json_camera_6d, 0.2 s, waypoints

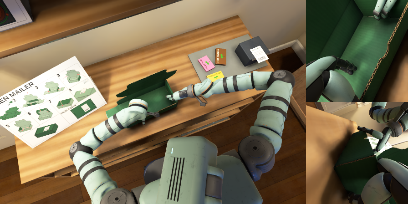R 95 -27 1059, -39 1 92, -89 23 -38, 10, tips 9 27 101, 14 47 102, 4 52 104. L -49 63 1013, 5 62 78, 10 78 -62, 81, tips 12 11 103, 18 -89 104, 3 -90 105. Base. Camera 1826, -3 -33 -94
{"right": {"position": [0.095, -0.027, 1.059], "rotation": [0.219, 0.972, 0.085, -0.895, 0.235, -0.379], "gripper": 0.010, "thumb": [0.009, 0.027, 0.101], "index": [0.014, 0.047, 0.102], "middle": [0.004, 0.052, 0.104]}, "left": {"position": [-0.049, 0.063, 1.013], "rotation": [0.994, -0.108, 0.017, 0.095, 0.777, -0.623], "gripper": 0.081, "thumb": [0.012, 0.011, 0.103], "index": [0.018, -0.089, 0.104], "middle": [0.003, -0.090, 0.105]}, "base": [0.000, 0.000, 0.000]}

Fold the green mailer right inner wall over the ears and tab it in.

{"right": {"position": [0.096, -0.027, 1.067], "rotation": [0.218, 0.970, 0.104, -0.890, 0.242, -0.387], "gripper": 0.011, "thumb": [0.011, 0.025, 0.102], "index": [0.014, 0.052, 0.103], "middle": [0.004, 0.056, 0.104]}, "left": {"position": [-0.047, 0.068, 1.020], "rotation": [0.995, -0.104, 0.007, 0.082, 0.742, -0.665], "gripper": 0.081, "thumb": [0.012, 0.011, 0.103], "index": [0.018, -0.089, 0.105], "middle": [0.006, -0.102, 0.103]}, "base": [0.000, 0.000, 0.000]}
